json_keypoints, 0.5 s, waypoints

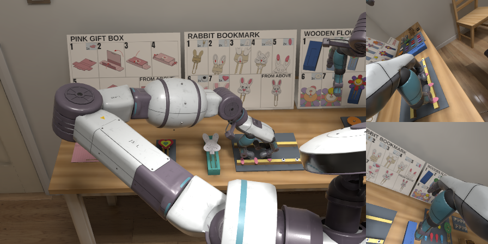R 705 -51 292, 0 0 -100, 100 0 0, 119, tips 21 -14 152, 30 130 154, 6 130 155. L 571 156 36, 0 0 -100, -24 97 0, 6, tips 25 -39 133, 26 -78 135, 8 -54 93. Base. Camera -373 231 1049, 72 13 -68, 17 -99 -1
{"right": {"points": [704.8, -50.8, 412.4, 635.2, -50.7, 292.4, 774.2, -50.8, 292.4], "thumb": [21.3, -13.6, 151.9], "index": [29.9, 129.6, 153.6], "middle": [5.7, 130.2, 154.5]}, "left": {"points": [571.7, 156.1, 156.0, 568.1, 168.8, 36.0, 574.5, 143.4, 36.0], "thumb": [24.5, -39.2, 133.3], "index": [26.4, -77.5, 135.1], "middle": [8.5, -54.1, 92.8]}, "base": [0.0, 0.0, 0.000]}

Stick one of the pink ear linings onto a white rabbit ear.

{"right": {"points": [705.0, -51.1, 412.5, 635.1, -50.7, 292.7, 774.1, -50.7, 292.3]}, "left": {"points": [565.0, 155.7, 144.6, 561.9, 167.9, 24.5, 568.2, 142.3, 24.7], "thumb": [24.3, -38.1, 133.4], "index": [26.9, -77.6, 135.4], "middle": [9.0, -54.0, 93.2]}, "base": [-0.4, 0.5, 0.000]}
